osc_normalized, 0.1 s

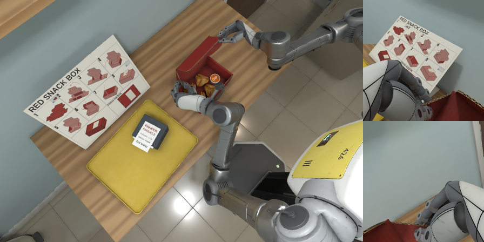R 653 -166 191, 56 62 -55, 75 -66 1, 0, tips 17 42 133, 25 55 135, 7 58 134, -11 59 130. L 621 101 190, 71 -45 -54, -53 -85 -1, 0, tips 18 -44 133, 26 -59 136, 7 -57 133, -11 -47 60. Base. Camera 375 346 939, 18 -18 -97, -71 -71 0

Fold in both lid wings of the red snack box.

[-0.039, 0.042, -0.009, 0.013, -0.013, -0.100, 1.00, 0.001, -0.006, 0.003, -0.006, -0.006, -0.006, 0.000, 0.000, 0.000, 0.000, 0.000, 0.000, -0.040, -0.042, -0.026, -0.005, -0.031, 0.074, 1.00, 0.006, -0.004, 0.000, 0.000, 0.000, 0.000, 0.004, -0.006, 0.002, 0.000, 0.000, 0.000, 0.000, 0.000, 0.000]
